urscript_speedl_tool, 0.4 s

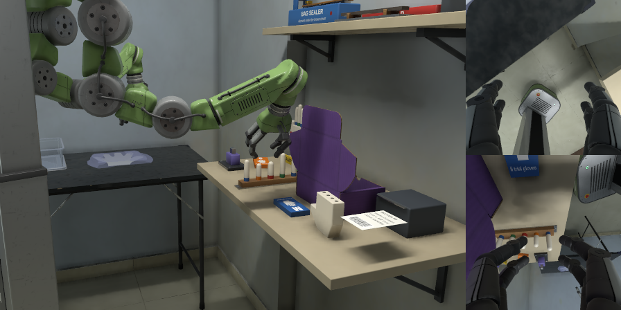R 95 289 1243, -18 85 49, -95 -3 -31, 50, tips 18 -33 147, 18 33 147, -18 33 147, -18 -33 146. L -357 282 1695, 9 99 5, 96 -8 -27, 126, tips 18 74 147, 18 -74 147, -18 -74 147, -18 74 147. Base. Camera 430, 0 24 97, 100 -1 0

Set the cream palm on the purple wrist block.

speedl(in_tool([0.193, -0.003, -0.126, 0.07, 0.03, 0.04]), a=5) # right
rq_move(154) # right
set_thumb([0.000, 0.000, 0.000]) # right
set_index([0.000, 0.000, 0.000]) # right
set_middle([0.000, 0.000, 0.000]) # right
set_ring([0.000, 0.000, 0.000]) # right
speedl(in_tool([0.000, 0.001, 0.000, 0.00, 0.00, 0.00]), a=5) # left
rq_move(0) # left
set_thumb([0.000, 0.000, 0.000]) # left
set_index([0.000, 0.000, 0.000]) # left
set_middle([0.000, 0.000, 0.000]) # left
set_ring([0.000, 0.000, 0.000]) # left
set_base([0.000, 0.000, 0.000])
